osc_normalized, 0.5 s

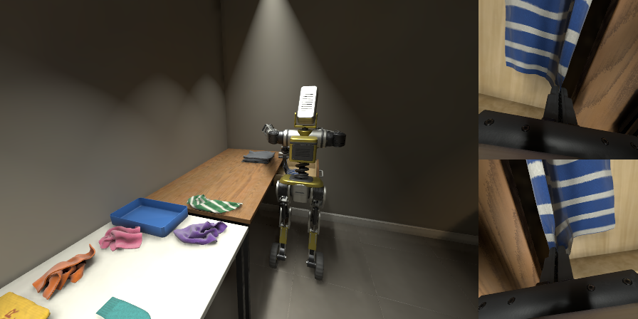R 298 169 832, 0 1 -100, 5 -100 -1, 2. L 542 182 829, 0 0 -100, -6 100 0, 3. Base. Camera -1462 -58 1430, 89 34 -29, 35 -94 -3

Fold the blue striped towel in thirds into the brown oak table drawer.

[0.003, -0.075, -0.030, 0.052, 0.003, 0.017, 1.00, 0.001, -0.060, -0.026, 0.060, -0.016, 0.009, 1.00, 0.000, 0.000, 0.000]
